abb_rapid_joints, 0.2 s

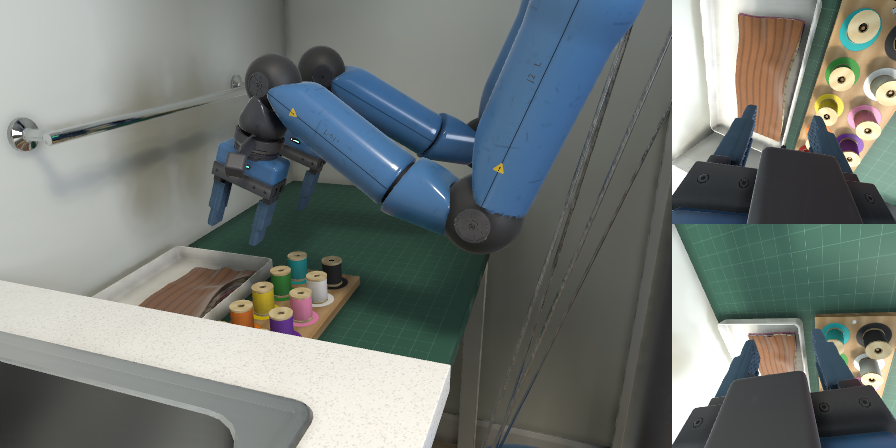R joints -28 16 106 -11 -104 117, 532 -24 146, 35 -3 -94, -94 6 -35, 62. L joints -10 12 112 -2 -104 -85, 545 141 145, 34 -2 -94, -94 7 -34, 62. Torso joints 673. Base. Camera 168 858 437, 28 -90 -35, -96 -28 -3
T_ROB_R: MoveAbsJ [-27.8,16.0,106.2,-10.9,-104.5,117.3], vmax, fine, tool0;
T_ROB_R: g_MoveTo 62.0;
T_ROB_L: MoveAbsJ [-10.2,11.8,112.0,-2.3,-104.0,-85.0], vmax, fine, tool0;
T_ROB_L: g_MoveTo 61.6;
Set_torso [672.6];
Set_base [0.0,0.0,0.0];

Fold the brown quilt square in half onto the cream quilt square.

T_ROB_R: MoveAbsJ [-25.9,13.1,110.6,-10.5,-105.7,115.9], vmax, fine, tool0;
T_ROB_R: g_MoveTo 66.0;
T_ROB_L: MoveAbsJ [-13.4,11.0,113.8,-3.0,-105.0,-82.0], vmax, fine, tool0;
T_ROB_L: g_MoveTo 66.6;
Set_base [0.0,-0.1,0.0];
